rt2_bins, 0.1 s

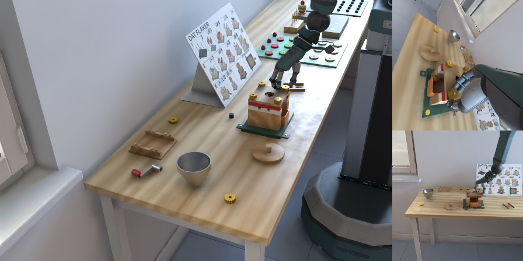R 402 -312 131, -4 -6 -100, 78 -62 0, 29, tips 15 24 124, 21 69 125, 4 69 126. Base. Camera 1742 47 849, -74 -39 -54, -44 90 -5

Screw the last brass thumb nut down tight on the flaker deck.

0 128 128 128 120 133 144 171 128 128 128 128 128 128 128 128 128 128 128 128
